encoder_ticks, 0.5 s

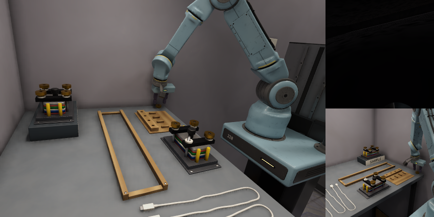R joints 25 36 -18 115 -5 26 43, 421 -322 37, 0 -21 -98, -100 0 0, 40. Torso joints 515. Camera 769 461 318, -42 -84 -34, -91 41 11
2330,2461,1849,3358,1994,2346,2542,40,515

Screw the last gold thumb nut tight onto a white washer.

2345,2482,1857,3365,2008,2310,2543,40,515
